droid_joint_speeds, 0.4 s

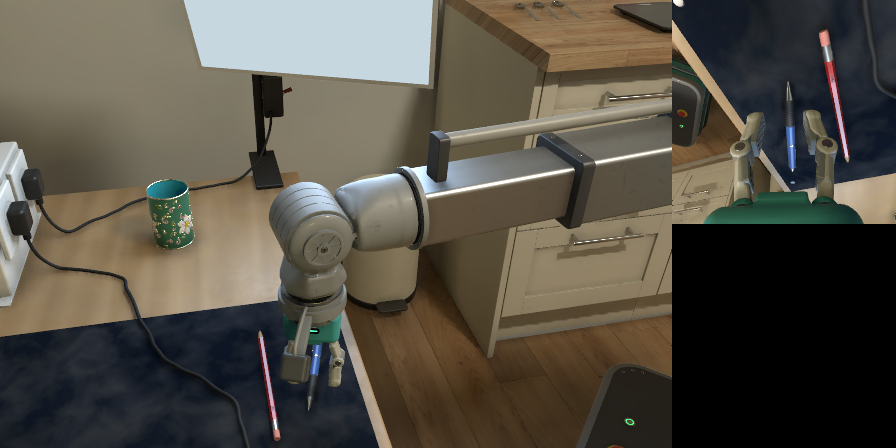R joints -53 151 151 0 -90 115, 525 621 805, 0 0 -100, 88 47 0, 33. Torso joints 501. Camera 226 1038 1329, 46 -71 -54, -84 -55 0

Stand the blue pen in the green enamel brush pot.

[0.02, 0.001, 0.001, 0.00, 0.00, -0.04, 0.53, 0.000]
